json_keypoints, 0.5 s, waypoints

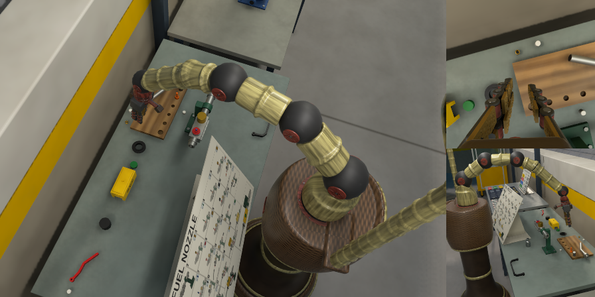R 780 -267 138, 16 -6 -98, -29 -96 1, 27. Base. Camera 374 526 1556, 2 -46 -89, -97 -23 9
{"arm": {"points": [759.9, -259.5, 255.7, 786.4, -244.3, 137.3, 772.6, -289.0, 137.7]}, "base": [0.0, 0.0, 0.000]}

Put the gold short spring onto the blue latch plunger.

{"arm": {"points": [828.4, -275.0, 170.0, 861.6, -261.7, 53.2, 845.8, -305.7, 53.0]}, "base": [0.1, 0.2, 0.000]}
